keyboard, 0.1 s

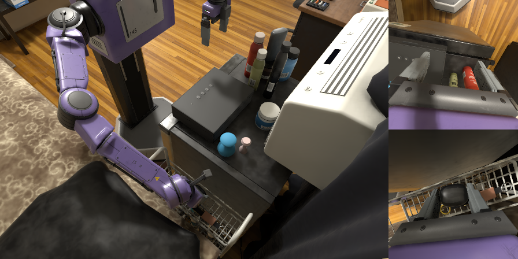R 15 825 281, 34 89 30, 66 0 -75, 56. L 73 525 751, 0 100 0, 64 0 77, 94. Camera 1525, 0 84 55, 100 0 0

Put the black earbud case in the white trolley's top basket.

R> d1 f11 w1 x10
